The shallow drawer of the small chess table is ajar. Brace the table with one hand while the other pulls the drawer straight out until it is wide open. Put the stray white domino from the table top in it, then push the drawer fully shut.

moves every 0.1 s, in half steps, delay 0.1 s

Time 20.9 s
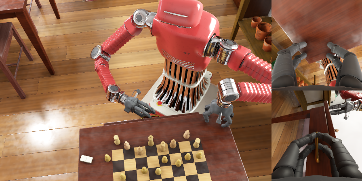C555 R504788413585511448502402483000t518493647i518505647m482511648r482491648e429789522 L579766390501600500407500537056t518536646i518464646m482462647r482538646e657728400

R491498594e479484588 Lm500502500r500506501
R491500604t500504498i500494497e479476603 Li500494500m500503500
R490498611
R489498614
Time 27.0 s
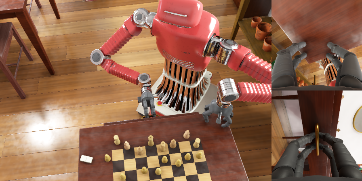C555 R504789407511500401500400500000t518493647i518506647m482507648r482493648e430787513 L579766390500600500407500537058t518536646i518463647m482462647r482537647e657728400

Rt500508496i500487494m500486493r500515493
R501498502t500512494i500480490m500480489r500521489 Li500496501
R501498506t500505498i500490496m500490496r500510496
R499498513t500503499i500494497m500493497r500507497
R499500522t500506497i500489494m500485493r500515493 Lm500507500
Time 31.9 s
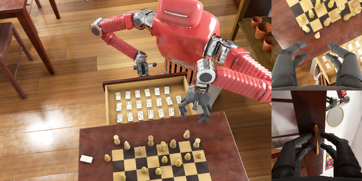C555 R496788473510466406496406534022t519481647i518518647m482518647r482481647e426775567 L542739380490596475407500537057t518536646i518464647m482464646r482536647e625709385

L390492474478500510500
L390494474478500510500
L388494473478500510500
L389494474478500510500
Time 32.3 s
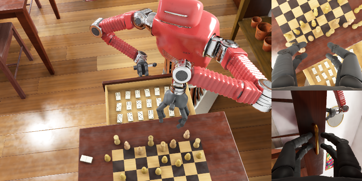C555 R496788473510466406496406534021t519481647i518519647m482518647r482481647e426774567 L519737374485591461407500537057t518536646i518464647m482464646r482536647e606705382

L388496473476500510500e410484504
L388496473476500510500
L390494472478500510500
L390494472478502510500
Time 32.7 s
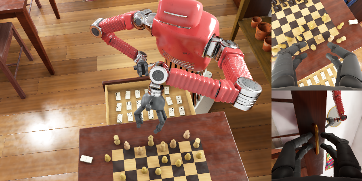C555 R496788473510466406496406534021t519481647i518519647m482518647r482481647e426775567 L495737368480582447407500536057t518536646i518464647m482464646r482536647e586703384

L390496472478502510500
L390496472476500510500
L390496472478500510500
L388496473478500510500
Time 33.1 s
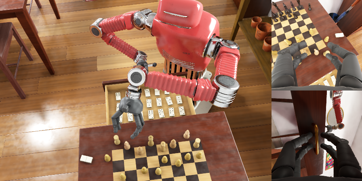C555 R496788473510466406496406534021t519481647i518519647m482518647r482481647e426775567 L471736362475572435407500537057t518536646i518464647m482464646r482536647e567703389

L390502472478500510500
L391514471476502510500
L398534472478502510500
L406552473480500509500
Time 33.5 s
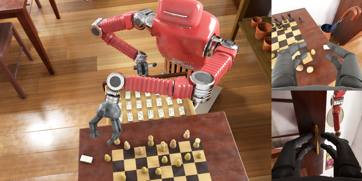C555 R496788473510466406496406533021t519481647i518519647m482518647r482481647e426775567 L449739356470560426407500537057t518536646i518464647m482464646r482536647e548708397

L423562479483500507500
L441560484485500506500
L460546489
L477530493494502502500
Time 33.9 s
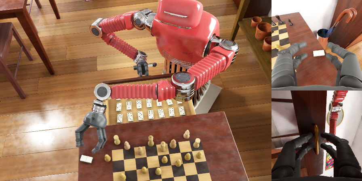C555 R496788473510466406496406533021t519481647i518519647m482518647r482481647e426775567 L435750352469552420407500537057t518536646i518464647m482464646r482536647e535718405

L491512495
L497504499498500501500
hold
hold
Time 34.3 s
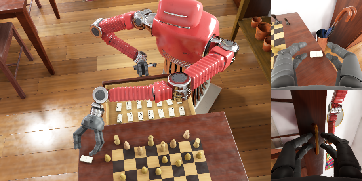C555 R496788473511466406496406534021t519481647i518519647m482518647r482481647e426775567 L434752352468550420407500537057t518536646i518464647m482464646r482536647e534720406

hold
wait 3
R501498502 L503494501
hold
L501494502
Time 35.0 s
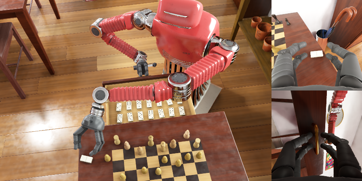C555 R496788473511466406496406534021t519481647i518519647m482518647r482481647e426775567 L434752351468550420407500537057t518536646i518464647m482464646r482536647e534720406

R501498502
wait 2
L498506496t500501500i500498500m500498500r500502500
L496518491
L491534480
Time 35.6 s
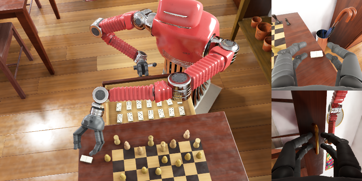C555 R496788473511466406496406534021t519481647i518519647m482518647r482481647e426775567 L433753351468550420407500537058t518537646i518463647m482464646r482537647e534721406

L489542474t500501500
L490540478
L494526485
L499510492
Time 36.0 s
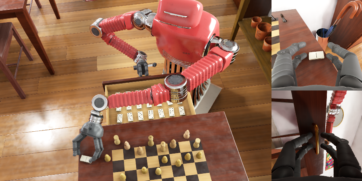C555 R496788473510466406496406533021t519481647i518519647m482518647r482481647e426775567 L431761346468551420407500537059t518538646i518462647m482463646r482538647e530727409

hold
hold
hold
L501500502t500497500i500504500m500503500r500496500
L501504502t500495500i500505500m500505500r500495500
